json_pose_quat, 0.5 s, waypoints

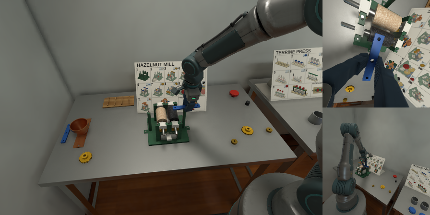R 504 243 194, 25 0 -97, 97 2 25, 21. Base. Camera -75 416 713, 74 -7 -67, -11 -99 -2
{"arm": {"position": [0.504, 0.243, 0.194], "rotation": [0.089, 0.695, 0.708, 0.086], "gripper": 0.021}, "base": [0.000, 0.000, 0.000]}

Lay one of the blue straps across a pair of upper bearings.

{"arm": {"position": [0.462, 0.331, 0.180], "rotation": [0.090, 0.705, 0.698, 0.082], "gripper": 0.011}}
